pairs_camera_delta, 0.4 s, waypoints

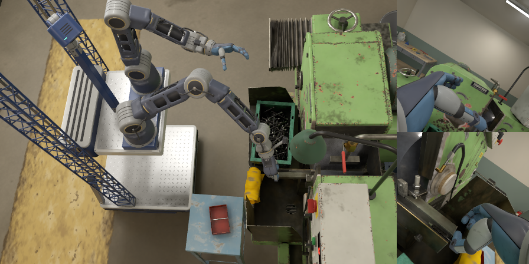R 339 176 1816, 44 40 80, -6 91 -42, 13, tips 14 20 90, 15 55 91, 5 36 62, -9 34 55. L 147 -279 1685, 47 81 -35, -86 51 3, 81, tips 13 10 103, 18 -89 104, 3 -89 105, -11 -90 102. Camera 2822, -15 -40 -91

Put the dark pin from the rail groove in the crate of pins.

R: position x=-6 y=-10 z=+10 rotation rx=+1.8 ry=-12.6 rz=+5.7 grip=-10 thumb thumb_x=+0 thumb_y=+4 thumb_z=+0 index index_x=+0 index_y=-2 index_z=+1 middle middle_x=+0 middle_y=+0 middle_z=+1 ring ring_x=+0 ring_y=-1 ring_z=+0 | L: position x=+0 y=+0 z=+0
